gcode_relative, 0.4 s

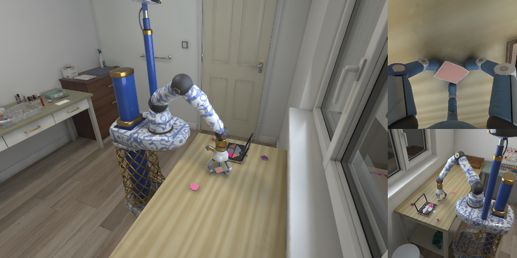R 469 -76 5, 0 0 -100, 77 64 0, 55, tips 0 -36 136, 31 18 137, -30 18 137. Base. Camera 670 -979 809, -32 80 -50, 93 36 0

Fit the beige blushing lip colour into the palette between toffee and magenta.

G91 G1 X-0.7 Y-0.1 Z-0.1 A0.0 B0.0 C0.0 S45.2
M100 (thumb) 0.0 4.3 -3.9
M100 (index) -4.4 -2.4 -4.3
M100 (middle) 4.0 -3.3 -4.2
